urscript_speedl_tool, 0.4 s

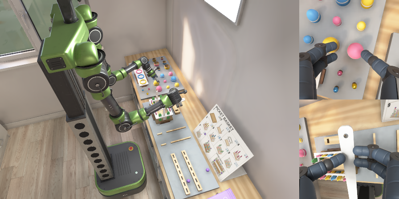R 139 1041 985, 28 91 31, 23 25 -94, 12, tips 0 -15 129, 12 15 130, -12 15 130. L -8 1166 1395, 39 87 29, 40 12 -91, 43, tips 0 31 145, 12 -30 146, -12 -29 146. Base. Camera 2070, -5 71 70, 100 7 0

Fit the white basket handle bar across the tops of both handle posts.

speedl(in_tool([-0.040, -0.048, -0.046, 0.51, 0.58, 0.73]), a=5) # right
rq_move(255) # right
set_thumb([0.000, 0.000, 0.000]) # right
set_index([0.000, 0.000, 0.000]) # right
set_middle([0.000, 0.000, 0.000]) # right
speedl(in_tool([0.000, 0.001, -0.001, 0.00, 0.00, 0.00]), a=5) # left
rq_move(167) # left
set_thumb([0.000, 0.000, 0.000]) # left
set_index([0.000, 0.000, 0.000]) # left
set_middle([0.000, 0.000, 0.000]) # left
set_base([0.000, 0.000, 0.000])
